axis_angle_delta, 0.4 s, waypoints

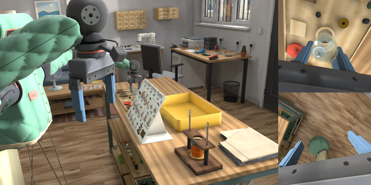R 587 -651 521, 0 0 -100, -43 -90 0, 110. L 612 772 88, 0 0 -100, 94 34 0, 57. Base. Camera 707 -1216 742, -3 95 -32, 100 2 -5

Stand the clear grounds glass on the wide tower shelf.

right position: 0.0 -0.1 -0.1; rotation: 0.91 -0.42 -0.04 0.1
left position: 3.7 -9.8 12.8; rotation: 0.12 0.01 -0.99 1.1; gripper: 4.7
base: 0.0 0.0 0.0
